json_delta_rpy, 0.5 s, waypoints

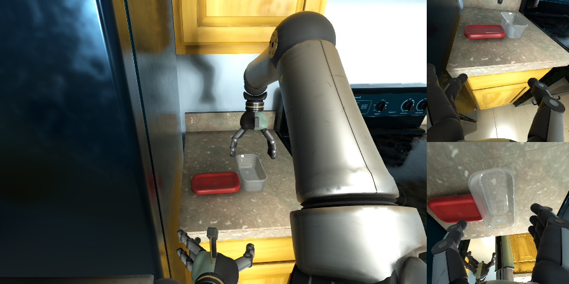R 445 -661 1030, -16 18 -97, -76 -64 1, 117, tips 0 -68 145, 23 65 147, 0 66 146, -23 66 146. L 326 -350 963, 45 -78 -44, -86 -52 5, 112, tips 0 66 145, 23 -103 129, 0 -64 147, -23 -103 129. Camera 114 -72 1452, 57 -66 -50, -76 -66 0

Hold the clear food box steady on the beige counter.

{"right": {"position": {"x": 4.8, "y": 0.5, "z": 0.5}, "rotation": {"roll": -0.6, "pitch": -0.4, "yaw": 3.7}, "thumb": {"thumb_x": 0.0, "thumb_y": 0.0, "thumb_z": -0.2}, "index": {"index_x": 0.0, "index_y": -0.4, "index_z": -0.1}, "middle": {"middle_x": 0.0, "middle_y": 0.1, "middle_z": -0.1}, "ring": {"ring_x": 0.0, "ring_y": 0.1, "ring_z": -0.1}}, "left": {"position": {"x": 8.4, "y": -4.4, "z": -6.7}, "rotation": {"roll": -0.2, "pitch": -2.8, "yaw": 0.5}, "grip": 0.88, "thumb": {"thumb_x": 0.0, "thumb_y": -0.1, "thumb_z": -0.3}, "index": {"index_x": 0.0, "index_y": -0.2, "index_z": -0.3}, "middle": {"middle_x": 0.0, "middle_y": 0.0, "middle_z": 0.6}, "ring": {"ring_x": 0.0, "ring_y": -0.2, "ring_z": -0.3}}}
